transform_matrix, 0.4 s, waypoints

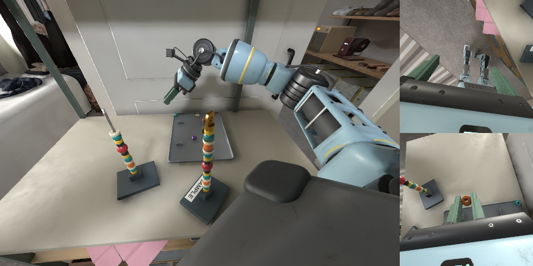R 633 -306 209, 41 54 -73, 80 -60 1, 20. L 318 181 287, 0 0 -100, 0 -100 0, 110. Base. Head -43 40. Camera 182 -58 464, 56 -52 -65, -68 -73 0
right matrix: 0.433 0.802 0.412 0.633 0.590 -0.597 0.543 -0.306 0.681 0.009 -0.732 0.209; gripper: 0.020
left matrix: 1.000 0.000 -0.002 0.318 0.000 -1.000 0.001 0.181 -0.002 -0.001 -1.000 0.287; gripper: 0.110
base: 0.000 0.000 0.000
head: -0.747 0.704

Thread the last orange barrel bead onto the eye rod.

right matrix: 0.319 0.898 0.304 0.594 0.658 -0.441 0.611 -0.233 0.682 0.005 -0.731 0.267; gripper: 0.014
left matrix: 1.000 0.000 -0.001 0.318 0.000 -1.000 0.001 0.181 -0.001 -0.001 -1.000 0.287
base: 0.000 0.000 0.001
head: -0.744 0.704
